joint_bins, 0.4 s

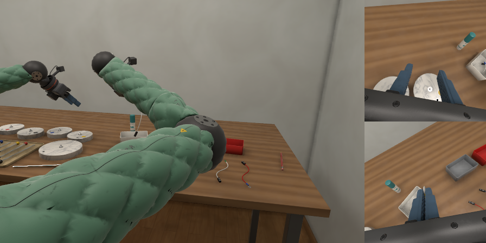R joints 86 -7 -75 79 -144 88 68, 840 380 220, 74 15 -66, 20 -98 0, 3. L joints -14 81 27 110 69 -62 -157, 718 701 163, 71 6 -71, 9 -100 0, 48. Torso joints 519. Camera 235 -443 432, 69 66 -29, 70 -72 3

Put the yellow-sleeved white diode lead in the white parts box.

150 96 104 90 143 125 159 0 129 128 127 128 128 128 128 112 128
